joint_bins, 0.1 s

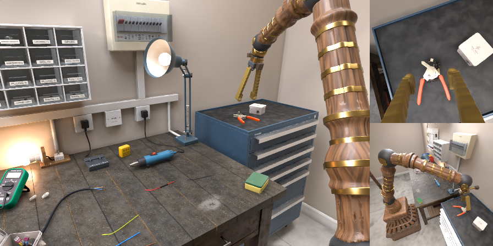R joints 33 26 83 8 55 -25, 855 -508 1098, 29 -6 -96, -21 -98 0, 80. Camera -90 569 1401, 78 -53 -32, -56 -83 0

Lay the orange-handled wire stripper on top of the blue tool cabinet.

128 128 128 128 128 128 146
